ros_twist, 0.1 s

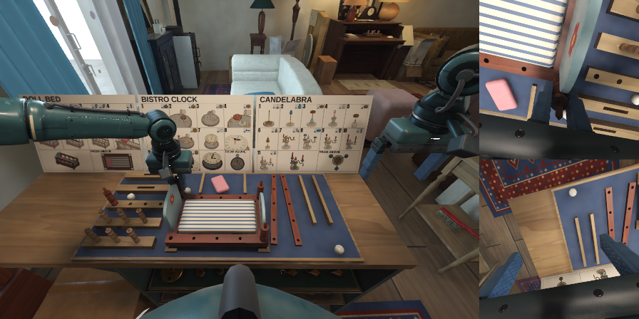R 401 -331 265, 0 -1 -100, 2 100 -1, 110. L 495 185 116, 0 0 -100, 0 100 0, 19. Base. Head 0 41. Camera 113 0 556, 75 0 -66, 0 -100 0

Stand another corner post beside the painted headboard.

right_twist: {linear: {x: 0.000, y: 0.000, z: 0.000}, angular: {x: 0.00, y: 0.00, z: 0.00}}
right_gripper: {position: 0.110}
left_twist: {linear: {x: 0.003, y: -0.002, z: -0.024}, angular: {x: 0.00, y: 0.00, z: 0.00}}
left_gripper: {position: 0.000}
cmd_vel: {linear: {x: 0.000, y: 0.000}, angular: {z: 0.00}}
head: {pan: 0.00, tilt: 0.00}
